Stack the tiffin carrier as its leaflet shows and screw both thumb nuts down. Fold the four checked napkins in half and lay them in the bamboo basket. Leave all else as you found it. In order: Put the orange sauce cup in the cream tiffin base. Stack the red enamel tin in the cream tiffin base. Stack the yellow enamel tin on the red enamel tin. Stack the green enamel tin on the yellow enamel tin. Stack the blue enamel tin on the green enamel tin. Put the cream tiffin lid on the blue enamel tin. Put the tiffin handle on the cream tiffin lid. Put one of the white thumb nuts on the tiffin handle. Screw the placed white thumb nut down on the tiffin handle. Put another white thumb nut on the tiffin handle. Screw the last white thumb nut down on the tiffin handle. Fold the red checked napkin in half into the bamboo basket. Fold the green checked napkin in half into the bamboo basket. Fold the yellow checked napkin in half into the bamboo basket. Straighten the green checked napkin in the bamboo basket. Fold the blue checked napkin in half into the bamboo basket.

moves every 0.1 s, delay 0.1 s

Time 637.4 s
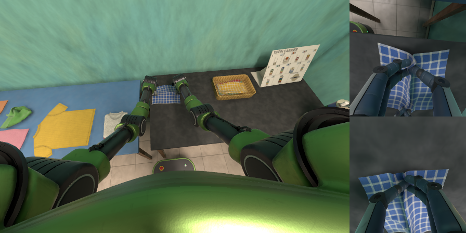C564 R508709409500600499511499401000t500493645i512503646m488503646e537630313 L461704403500600501489499599000t500511643i512498644m488500645e453632300

R500489498 L505478499502500500500
R500489497 L505479499
R500491496 L504482499
R500492497 L503486499501500500500
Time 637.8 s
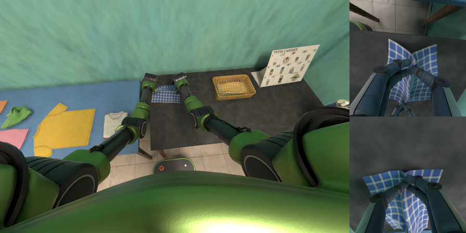C564 R508705409500600499511499401000t500493645i512503646m488503646e537631311 L462697403500600502489498599000t500511643i512498644m488500645e454634298

L502489499
R500495498 L502492499
hold
L501497499
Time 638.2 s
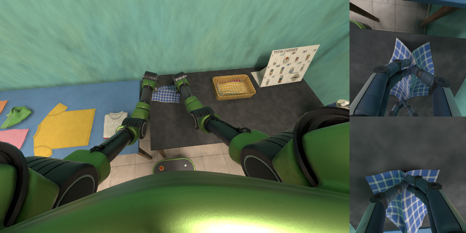C564 R508704408500600498511499401000t500493645i512503646m488503646e537632311 L463694403500600503489497599000t500511643i512498644m488500645e454634298

hold
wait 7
R500500499t500510495i500493496m500493496
R500500500t500499498i500504499m500504499
R500501501t500483501i500517501m500517501
